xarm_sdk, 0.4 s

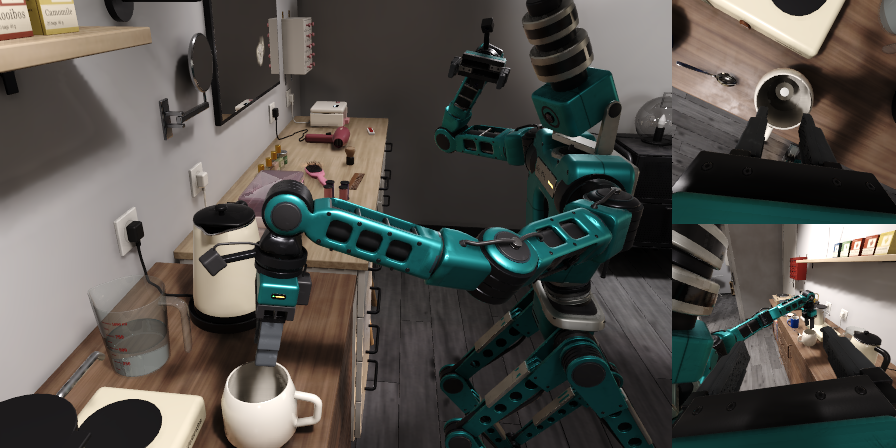R 252 -87 447, 24 97 -7, 96 -23 17, 94. L 581 507 158, 18 9 -98, 28 -96 -4, 41. Camera 411 1063 609, 11 -90 -42, -99 -13 0
right.set_servo_cartesian([251.9, -87.1, 447.0, 111.9, -79.3, 144.3])
right.set_gripper_position(850)
left.set_servo_cartesian([581.3, 506.7, 158.2, -177.6, -11.2, 16.0])
left.set_gripper_position(373)

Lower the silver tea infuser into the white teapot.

left.set_servo_cartesian([550.8, 489.8, 197.0, -174.0, -25.7, 14.8])
